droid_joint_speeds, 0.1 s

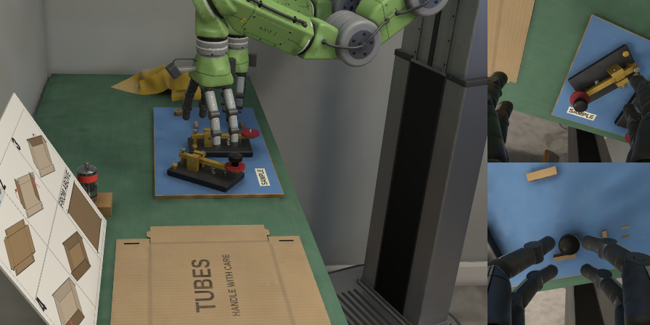R joints -3 -38 64 74 136 125 -100, 393 -180 68, 0 0 -100, -51 -86 0, 27, tips 18 -22 146, 18 21 147, -18 21 147, -18 -21 147. L joints -5 34 9 71 118 150 -147, 608 148 167, 0 0 -100, 0 -100 0, 126, tips 18 74 147, 18 -74 147, -18 -74 147, -18 74 147. Torso joints 802. Base. Camera 1149 1320 705, -42 -80 -43, -89 45 5

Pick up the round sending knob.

[0.00, -0.01, 0.01, 0.00, 0.00, 0.00, 0.00, 0.78, 0.000, 0.000, 0.000, 0.000, 0.000, 0.000, 0.000, 0.000, 0.000, 0.000, 0.000, 0.000, 0.00, -0.01, 0.01, 0.01, -0.01, 0.01, -0.01, 0.00, 0.000, 0.000, 0.000, 0.000, 0.000, 0.000, 0.000, 0.000, 0.000, 0.000, 0.000, 0.000, 0.000, 0.000, 0.000, 0.00]
